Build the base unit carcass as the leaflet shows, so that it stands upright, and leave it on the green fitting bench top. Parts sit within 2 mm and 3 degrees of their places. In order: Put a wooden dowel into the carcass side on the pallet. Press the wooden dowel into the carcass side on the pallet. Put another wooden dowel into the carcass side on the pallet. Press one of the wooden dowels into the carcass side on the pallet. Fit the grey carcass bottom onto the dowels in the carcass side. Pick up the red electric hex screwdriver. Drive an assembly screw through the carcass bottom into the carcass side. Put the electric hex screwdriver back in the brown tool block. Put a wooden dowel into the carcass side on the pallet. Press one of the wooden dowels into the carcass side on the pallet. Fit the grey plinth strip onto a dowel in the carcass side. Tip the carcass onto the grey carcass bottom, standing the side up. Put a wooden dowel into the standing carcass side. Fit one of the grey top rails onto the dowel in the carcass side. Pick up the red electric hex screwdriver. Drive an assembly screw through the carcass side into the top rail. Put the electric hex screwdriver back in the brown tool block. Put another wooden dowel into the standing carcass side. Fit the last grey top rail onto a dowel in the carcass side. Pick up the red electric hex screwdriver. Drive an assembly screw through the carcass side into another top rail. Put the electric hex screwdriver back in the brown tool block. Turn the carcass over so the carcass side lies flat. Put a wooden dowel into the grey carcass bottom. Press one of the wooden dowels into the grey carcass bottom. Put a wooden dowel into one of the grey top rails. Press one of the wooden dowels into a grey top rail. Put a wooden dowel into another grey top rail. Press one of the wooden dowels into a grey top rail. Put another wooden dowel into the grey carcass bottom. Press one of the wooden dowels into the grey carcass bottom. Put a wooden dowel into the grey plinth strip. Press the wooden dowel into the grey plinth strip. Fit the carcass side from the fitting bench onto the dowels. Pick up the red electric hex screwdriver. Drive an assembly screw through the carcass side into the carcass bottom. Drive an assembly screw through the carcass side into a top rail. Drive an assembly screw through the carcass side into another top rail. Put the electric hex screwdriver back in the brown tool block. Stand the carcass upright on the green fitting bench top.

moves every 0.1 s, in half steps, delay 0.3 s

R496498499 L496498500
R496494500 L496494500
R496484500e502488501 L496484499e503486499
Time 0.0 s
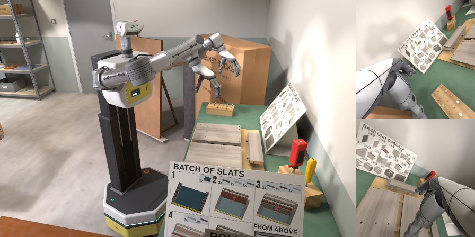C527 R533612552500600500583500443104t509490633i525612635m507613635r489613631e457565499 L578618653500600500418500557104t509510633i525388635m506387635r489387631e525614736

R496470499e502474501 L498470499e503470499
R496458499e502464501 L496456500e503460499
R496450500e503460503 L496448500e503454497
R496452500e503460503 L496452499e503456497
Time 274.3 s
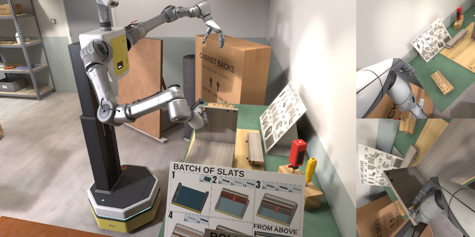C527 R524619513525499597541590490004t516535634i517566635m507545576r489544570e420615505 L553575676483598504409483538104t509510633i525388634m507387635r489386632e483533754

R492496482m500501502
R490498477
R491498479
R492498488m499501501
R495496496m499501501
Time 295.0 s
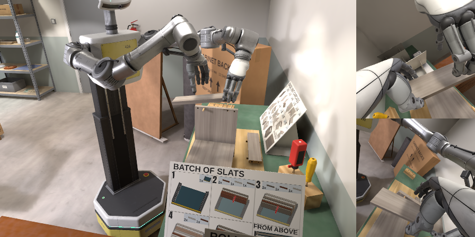C527 R517580494509600497532500595083t510501634i525601636m506600635r489602631e432562494 L546590487483598504529501596053t513484634i525415635m507414635r489414631e538551592

Lt503445477
R495498502 Lt503445477
Lt503445477
Lt503445477
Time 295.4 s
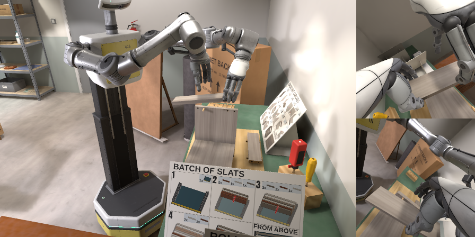C527 R519580495510599497528500596083t510501634i525601636m506600635r489602631e432561495 L546590487483598504529501596053t513484634i525415635m507414635r489414631e538551592

R492498503 L492496503t503445477
Lt503445477
Lt503445477
Lt502445477
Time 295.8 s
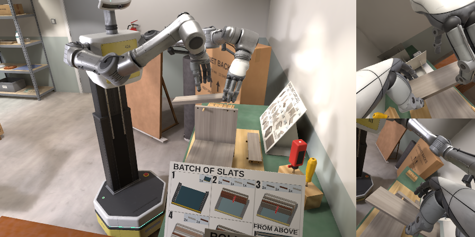C527 R519580496510599497528501596083t510501634i525601636m506600635r489602631e432561495 L546590487483598504529501596053t513484634i525415635m507414635r489414631e538551592

Lt502445477
R497500503 Lt502445477
R497516503499500497500 Lt502445477
R495532502498500495500 Lt502445477
R495540502498500495500 Lt502445477
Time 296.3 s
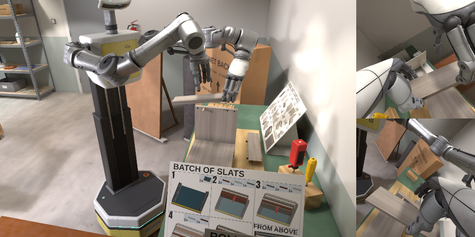C527 R518580496510599497528500596083t510501634i525601636m506600635r489602631e432561495 L546590487483598504529501596053t513484634i525415635m507414635r489414631e538551592

R495540502498500495500 Lt502445477
R497534501 Lt502445477
R499528502 Lt502445477
R501524503 Lt502445477
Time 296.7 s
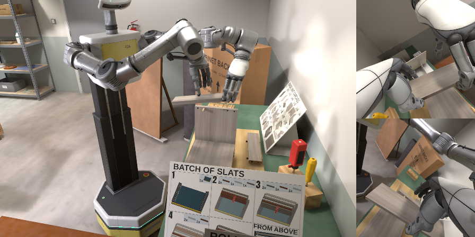C527 R518588496513599495528501596083t510501634i525601636m506600635r489602631e429569493 L546590487483598504529501596053t513484634i525415635m507414635r489414631e538551592

R499520502 Lt502445477
R497512501 Lt502445477
Lt502445477
Lt502445477
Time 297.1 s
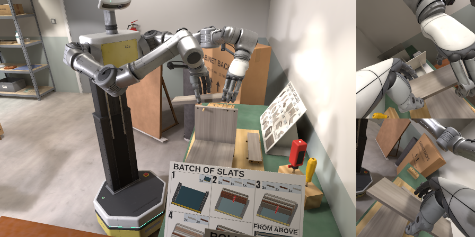C527 R519594496514599495528501596083t510501634i525601636m506600635r489602631e429573493 L546590487483598504529501596053t513484634i525415635m507414635r489414631e538551592

Lt502445477
Rt500502500i500499500m500498500r500498500 Lt502445477
Rt501505500i500496500m500495500r500495500 Lt502445477
Rt501505500r500495500 Lt502445477
Rt501505500i500496500m500495500r500495500 Lt502445477
Rt501505500i500496500m500495500r500495500 Lt502445477
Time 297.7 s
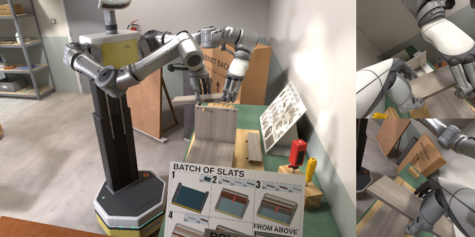C527 R519595495514599495528501596082t511502634i525600636m506599635r489601631e429573493 L546590487483598504529501596053t513484634i525415635m507414635r489414631e538551592

Rt501505500i500496500m500495500r500495500 Lt502445477
Rt501505500i500496500m500495500r500495500 Lt502445477
Rt501505500i500495500m500495500r500495500 Lt502445477
Rt501505500i500495500m500495500r500495500 Lt502445477
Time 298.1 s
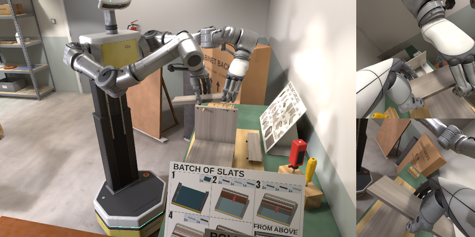C527 R519595495514599495528501596069t512508634i525595636m506593635r489594631e429573493 L546590487483598504529501596053t513484634i525415635m507414635r489414631e538551592

Rt501504500i500495500m500495500r500495500 Lt502445477
Rt500499500i500495500m501500500r500495500 Lt502445477
Ri500495500r499500500 Lt502445477
Rt500501500i500500499m500499500r499500500 Lt501445477
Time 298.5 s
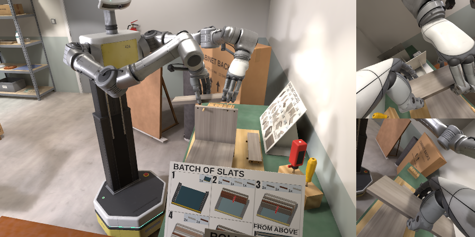C527 R519595495514599495528501596059t512513634i525589636m506587636r489588631e429573493 L546590487483598504529501596053t513484634i525415635m507414635r489414631e538551592

Rt502523497i499490498m500493498r500497500 Lt501445477
Rt504544489i499479496m499487497r500494499 Lt501445477
Rt507556479i498469492m499482495r501491499 Lt501445477
Rt506554480 Lt501445477r500508499
Rt506555479i498467492m500480495 Lt501445477
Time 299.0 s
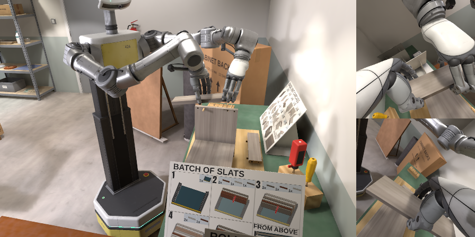C527 R519595495514599495528501596055t513515634i525586635m507586635r488586631e429573493 L546590487483598504529501596053t513484634i525415635m507414635r489414631e538551592

Rt506554479r500491499 Lt501445477
Rt506555478 Lt501445477
Rt507555478i497469492m499482495 Lt501445477
Rt507556478 L497498503501500498500t499457487i499525495m500513497r500506500
Rt507555478 Lt499484498i500509499m500505499r500502500
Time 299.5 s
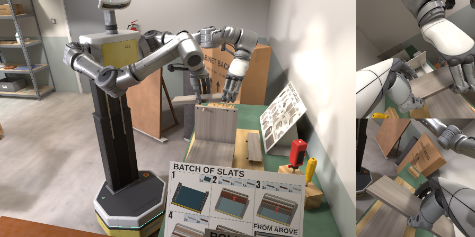C527 R519595495514599495528501596053t513516634i526585635m507585635r489585631e429573493 L545590487483598504529501596053t513484634i525415635m507414635r489414631e538551592

Rt507555478 Lt500501500i499500500m500500501r500499500
Rt507555478 Li499499500m500499500
Rt507555478 Lr500499500
Rt506555478 Lt500499500i500499500m500499500r500499500
Rt506555478 Lt500502500i500498500m500497500r500497500
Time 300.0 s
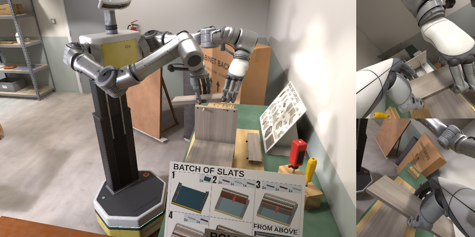C527 R519595495514599495528501596053t513516634i525585635m507585635r489586631e429573493 L546590487484599505529500596057t513486634i525414636m507413636r489413631e538551592

Rt506555478 Lt499505500i500494500m500493500r500494500
Rt506555478r500491498 Lt499508499i500491499m500491499r500491500
Rt506555478 Lt499508500i500489500m500490500r500490500
Rt506555478 Lt499507500i500490500m500491500r500490500
Rt506555477 Lt499503500i500495500m500495500r500494500
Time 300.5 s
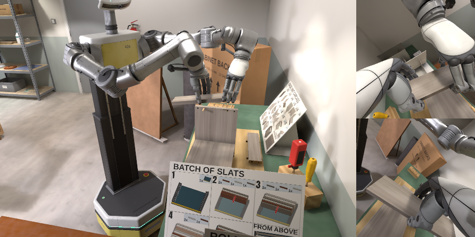C527 R519595495514599495528501596053t513516634i525585635m507585635r489586631e429573493 L546590487484599505529500596066t512490634i524409636m507408636r489408631e538551592

Rt506555477 Lt500501500i501500500m500499500r500498500
Rt506555478 Li500502500m500502500r500502500
Rt506555478i498468491 Li500502500
Rt506555478 Li500502500m500503500r500503500
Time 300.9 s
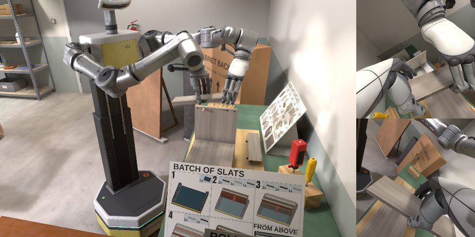C527 R519595495514599495528501596053t513516634i525585635m507585635r488585631e429573493 L546590487484599505529500596083t511497634i525398635m507398635r489398632e538551592

Rt506555478
Rt506555478 Li500501500m500501500r500501500
Rt506555478
Rt506555478 L495498502
Rt506555478
Rt506555478 L495498502
Rt506555478
Rt506555478
Rt506555478
Rt506555478 L497484501t501496500i500503500m500503500r500503500
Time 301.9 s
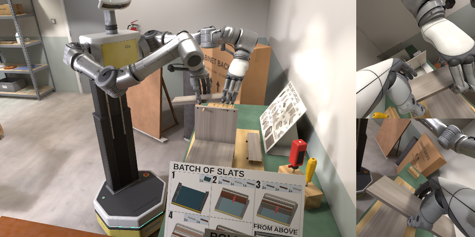C527 R519595495514599495528501596053t513516634i525585635m507585635r489585631e429573493 L545590487484599505529500596080t511497634i525401635m507401635r489401632e538551592

Rt506555478 L502458501t501492500i500507500m500507500r500506500
Rt506555478 L502442505501494503500t502490500i500510500m500510500r500509500
Rt506555478 L499442514505484504500t502489500i500511500m500511500r500511500
R496498500501506498500t506555478 L494452526508472507500t502489501i500511500m500511500r500511500
R493504495502518501500t506555478 L490466537511462511500t501495501i500506500m500507500r500507500e517472539
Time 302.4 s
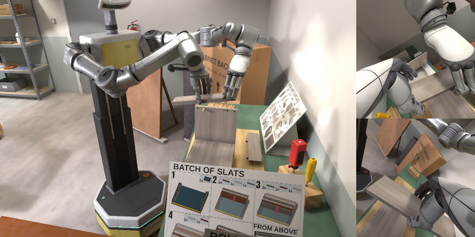C527 R519595495514599495528501596053t513516634i525585635m507585635r489585631e429573493 L546583487483598505527500596067t512490634i525408635m507408636r489407632e537547591

R489510489504530501500t506555478 L487482544510456513500t501488499i500507499m500504499r500506500
R489514485504538501500t506555478 L485492545505454515500t500501500i500501500m500501500r500501500
R487518484506542502500t506555478 L485502545500454517500t500499500i500503500m500503500r500503500
R486518482506546502500t506555478 L486508546497454520500t500496499i500502500m500501500
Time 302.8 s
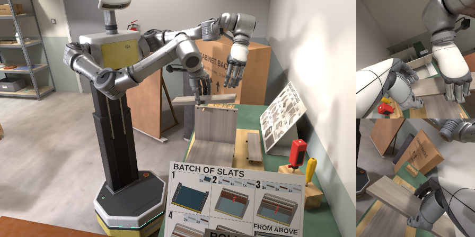C527 R519597494512599495541500591053t513516634i525585635m507585635r489585631e426577491 L545576494474596506501494600046t514480634i525418635m507418635r489417632e541541602

R486516482506546502500t506555478 L486512546492456521500t502475494i499513498m500507498
R488516482506546502500t506555478 L486518546489458522500t500499500i500501500m500501500
R488518482506544502500t506555478 L486522546486460525500e517510577
R486518482506544502500t506555478 L487526544482460523500
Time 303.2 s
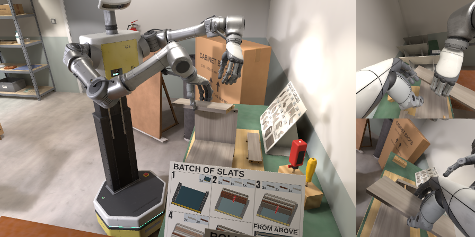C527 R516601490508600495569498572053t513516634i525585635m507585635r489585631e418584488 L542578504461592492467495594033t515471633i524424635m507421635r489420632e548540621

R486518482504546501500t506555478 L485528544480462524500
R488518482504544501500t506555478 L486532542479464526500
R488516480506544502500t506555478 L486538542478464528500
R486518480505546504500t506555478 L484542541477466527500
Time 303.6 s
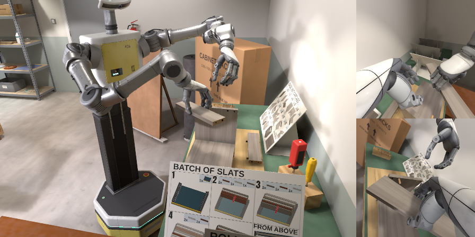C527 R514606486505600497590497544053t513516634i525585635m507585635r489585631e411591486 L539583512452582467441498581039t514477634i525422635m507421635r489420632e551543640

R486518482505546504500t506555478e484516498 L485544539475468527500
R486518482506544502500t506555478 L485546539472470528500
R488516482504544501500t506555478 L483552538470470527500
R488516482503542503500t506555478 L484556537469470529500
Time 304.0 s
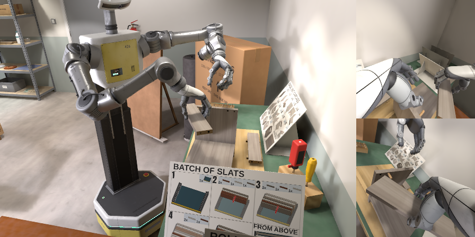C527 R512610481501600501599499510053t513516634i525585635m507585635r489585631e406596485 L536591520450564441422497563040t514477634i525422635m507421635r489420632e552559655

R489516489503534503500t506555478 L486560535468472528500
R494514504502526501500t506555478 L486566535466472527500
R500514517502516501500t506555478 L486572537466472527500e394716536
R502512522t506555478 L486580537465474525500e345734528
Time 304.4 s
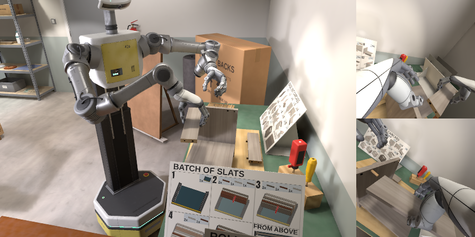C527 R510614478500600504598501479053t513516634i525585635m507585635r489585631e405601486 L533601528455538419412492546040t514477634i525422635m507421635r489420632e547589667

R501508520t506555478 L488576525468476522500e334700509
R498502510t505555478 L486564503476480518500e357644481
Rt505555478 L484544481485486511500e401592462
Rt505555478 L485524466492492505500e449550455
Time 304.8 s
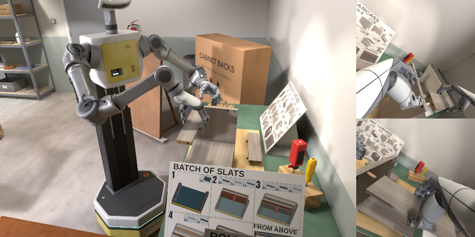C527 R511617482500600505596501472053t513516634i525585635m507585635r489585631e405604488 L530615535466509406407485532040t514477634i525422635m507421635r489420632e519633673

Rt505555478 L490508470e482522463
Rt505555478 Le495508479
Rt505555478 L498500499
Rt505555478
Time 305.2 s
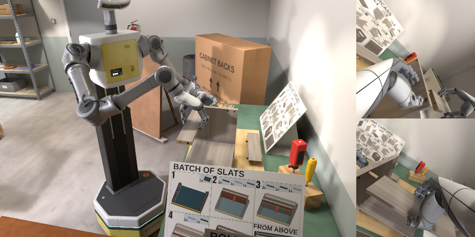C527 R511618482500600505596501472053t513516634i525585635m507585635r489585631e406604488 L528621529472500404406483528040t514477634i525422635m507421635r489420632e506646666

Rt505555478m500482496
Rt505555478
Rt505555477
R499498497t505555477r500491499 L498498499
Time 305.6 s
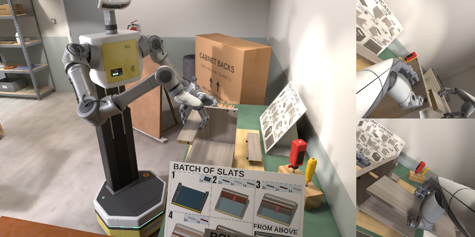C527 R511617482500600505596501472053t513516634i525585635m507585635r489585631e406604488 L528621529472500404406482528040t514477634i525422635m507421635r489420632e505646666

Rt505555478 L498498499
R496496499t505555478
R496496500t505555478m499481495
Rt505555478 L497498501
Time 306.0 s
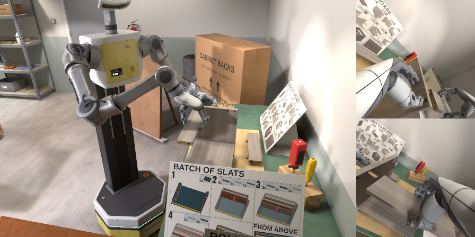C527 R511618481500600505596501472053t513516634i525585635m507586636r489586631e406604488 L528621529472500404406482528040t514477634i525422635m507421635r489420632e505646665

Rt505555478
R499496508496502500500t505555478
R502496518492502499500t505555478
R501496515t505555478
Rt505555478
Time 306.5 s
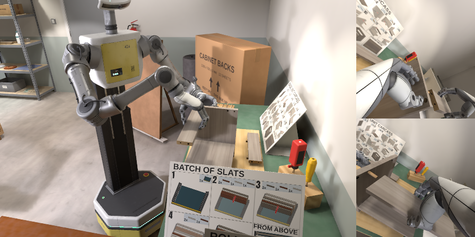C527 R511618482500600503596501472053t513516634i525585635m507585636r489586631e406604488 L528621528472500404406482528040t514477634i525422635m507421635r489420632e505646665

Rt505555478
Rt505555478
Rt505555478
R497498501t505555478 L494498498
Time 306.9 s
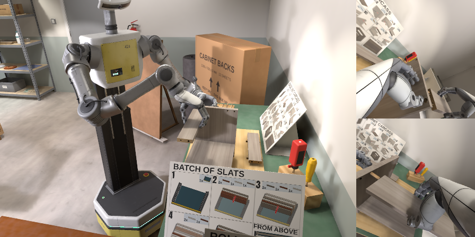C527 R511617483501600501596500472053t513516634i525585635m507585636r489586631e406604489 L528621529472500404406482528040t514477634i525422635m507421635r489420632e505646665

R497500501t505555478 L493498495
R497500501500502500500t505555478 L494498493
R497498503t505555478 L494498493
R498496506500500500500t505555478 L495498496
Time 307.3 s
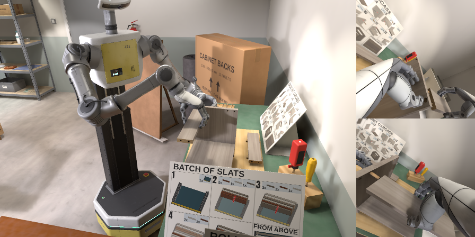C527 R511618483501600501596500472053t513516634i525585635m507585636r489586631e406604489 L528622528472500404406482528040t514477634i525422635m507421635r489420632e505646665

R498496506t505555478 L497498497
R498496506t505555478 L497498497
R500498506t505555478
R499498508t505555478 L496498499
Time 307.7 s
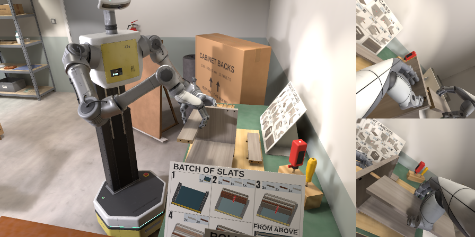C527 R511618484500600501596500471053t513516634i525585635m507585636r489586631e407604489 L527622527472500404406482528040t514477634i525422635m507421635r489420632e505647663

R499496508t505555478 L495498496
R500496511t505555478 L494498493
R502496516t505555478 L494498493
R503498520t505555478 L493498491
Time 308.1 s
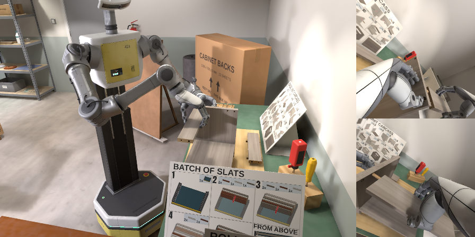C527 R512618485500600501596500471053t513516634i525585635m507585636r489586631e407605490 L527622526472500404406482528040t514477634i525422635m507421635r489420632e505647663

R505498526t505555478 L492498486
R505496526t505555478 L491498484
R506496524t505555478 L489498483
R504498523t507555478r501492499 L488498480
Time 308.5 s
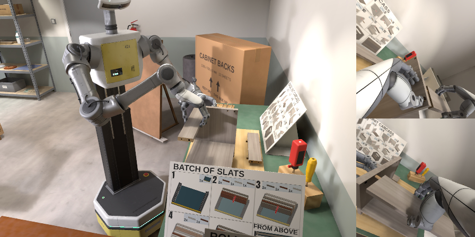C527 R513618488500600501596500471053t513516634i525585635m507585636r488586631e408605490 L527622526472500404406482528040t514478634i525422635m507422635r489420632e505647662

R504498523t507555478 Lt500495499i500502500m500501500
Rt507555478 L488498480t501489499i500505500m500502500
Rt507555478 Lt501484497i499508499m500504499
R502498516t507555478 L491498486t501484497
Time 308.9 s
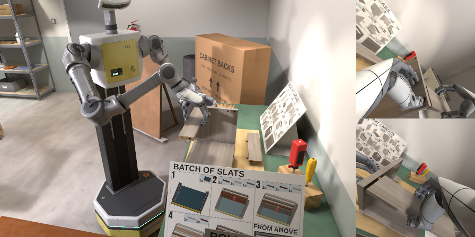C527 R513618489500600501595500470053t513516634i524585635m506585636r488586632e409605491 L527622526472500404406482528040t514478634i525422635m507422635r489420632e505647662

R501498513t507555478 L493498491t501487498i499506499
R500498506t507555478 L492496499t499498500i500502500m500499501
R499498504t507555478 L492496505t498512503i501496502m500497502r500501500
R497498503t507555478 L496496505t498513502i501495501m500496501
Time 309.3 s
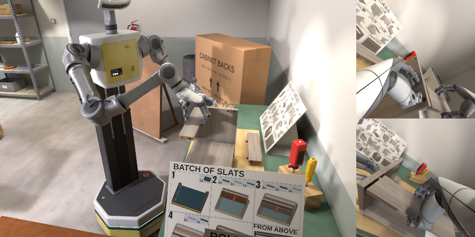C527 R513618490500600501596500470053t513516634i524585635m506585636r489586632e409605491 L528622526473500404405482527022t516464631i524426634m507426634r489420632e504647662

Rt507555478 L499498504i501494501m500496501
R499498504t507555478 Li500497500m500498500
Rt507555478 Li499500500
Rt507555478 Li500501500
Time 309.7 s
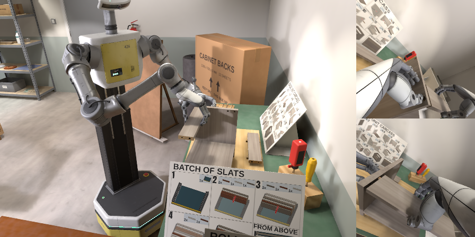C527 R513618489501600501596500471053t513516634i525585635m507585636r489586631e409605491 L527622526472500404405482528038t514476634i525421636m507422635r489421632e504647663

Rt507555478 Li500501500
Rt507555478
Rt507555478 L499496504
Rt507555478
Rt507555478
Rt507555478
Rt507555478
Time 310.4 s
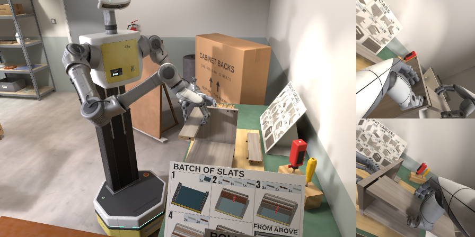C527 R513618489500600501596500471053t513516634i525585635m507585636r489586631e409605491 L527621527472500404406482528040t514477634i525421636m507421635r489421632e505647663

R499498504t503533493i498482497m500489498r500495499
R497496501503498499500t500503500i500498500m500499500r500499500
R496496499t500499500i500501500m500501500r500501500
hold
Rt500501500i500501500m500501500r500502500
Rt500501500m500501500
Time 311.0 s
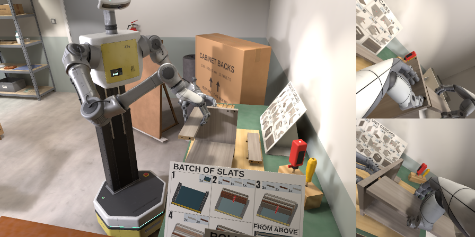C527 R513618489501600502596500471057t512513634i525586635m507586636r489586632e408605491 L527621527472500404406482528040t514477634i525421636m507421635r489421632e505647663

R496492499t500497499i500504500m500504500r500505500
R496478494t499494499i500508500m500507500r500507500
R493468484t499491500i500511500m500509500r500510500
R487464472i500510500m500510499r500510500
R486470469502500501500t499497500i500505500m500505499r500506500
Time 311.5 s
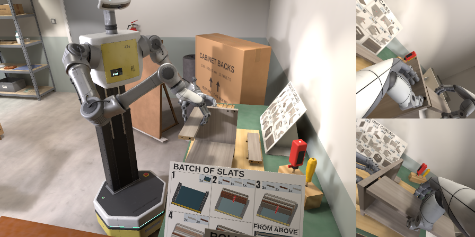C527 R513617489501600503596500471062t512512634i525589635m507590636r489590632e409604490 L527621527472500404406482528040t514477634i525421636m507421635r489421632e505647663

R489482483i500501500r500502500
Rt500501500i500498500m500498500r500498500
R497498501i500497500m500498500
Rr500497500
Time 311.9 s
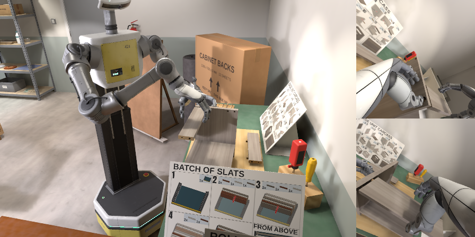C527 R511610483501600503596500471080t511504634i525600636m507599635r489601632e408600488 L527621527472500404406482528040t514477634i525421636m507421635r489421632e505647663

hold
hold
hold
R499498504
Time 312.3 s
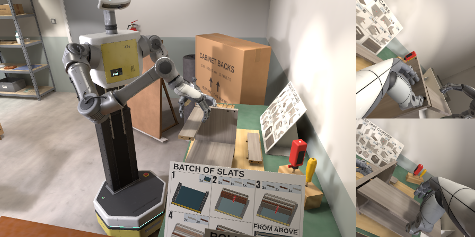C527 R511610483500600503596500471077t511505634i525597636m507597635r489597632e408600488 L527621527472500404406482528040t514477634i525421636m507421635r489421632e505647663

hold
R497498501
hold
R496498499t500502500i500499500m500498500
R490498477507504498500t501505500i500495500m500495500r500496500 L497498501500502500500
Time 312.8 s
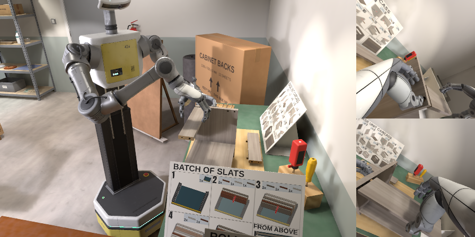C527 R511610483500600503596500471077t511505634i525597636m507597635r489597632e408600488 L527621527472500404406482528040t514477634i525421636m507421635r489421632e505647663

R483498450517508496500t501508500i500492500m500492500r500492500 L498498499
R477500431522510493500t502510500i500490500m500490500r500490500
R475500422524512494500t502511500i500490500m500489500r500489500
R473498419526512495500t502511500i500489500m500489500r500489500
R473498419526514495500t502510500i500489500m500489500r500489500
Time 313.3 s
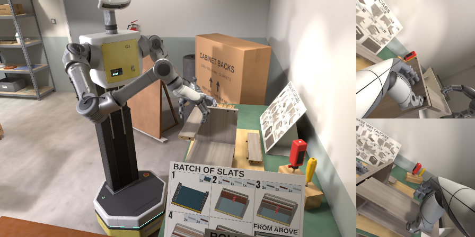C527 R509610477502599511595501468064t512511634i525591636m507591635r489592632e405600486 L527621527471500404406482528040t514477634i525421636m507421635r489421632e505647663

R475498420524514494500t501509500i500489500m500489500r500489500
R476500424524512494500t501508500m500490500r500494500
R480520441519510495500t501508501i500494500m500495500r500494500
R487542463512508496500t500502500i500496500m500497500r500496500
